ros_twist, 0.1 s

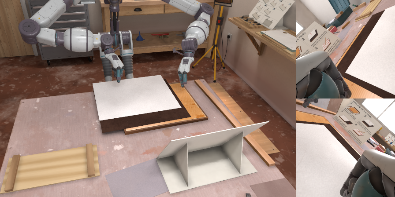R 515 -68 845, 17 -7 -98, 94 33 14, 0, tips 29 55 100, 26 60 154, 9 55 93. L 659 322 849, 18 5 -98, -86 50 -13, 0, tips 30 -54 100, 26 -59 153, 8 -54 93. Base. Camera 1903 -222 1678, -79 20 -57, 24 97 2

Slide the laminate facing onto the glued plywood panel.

right_twist: {linear: {x: 0.000, y: 0.000, z: 0.000}, angular: {x: 0.00, y: 0.00, z: 0.00}}
right_gripper: {position: 0.000}
right_thumb: {thumb_x: 0.000, thumb_y: 0.000, thumb_z: 0.000}
right_index: {index_x: 0.000, index_y: 0.000, index_z: 0.000}
right_middle: {middle_x: 0.000, middle_y: 0.000, middle_z: 0.000}
left_twist: {linear: {x: 0.000, y: 0.000, z: 0.000}, angular: {x: 0.00, y: 0.00, z: 0.00}}
left_gripper: {position: 0.000}
left_thumb: {thumb_x: 0.000, thumb_y: 0.000, thumb_z: 0.000}
left_index: {index_x: 0.000, index_y: 0.000, index_z: 0.000}
left_middle: {middle_x: 0.000, middle_y: 0.000, middle_z: 0.000}
cmd_vel: {linear: {x: -0.045, y: -0.081}, angular: {z: -0.01}}
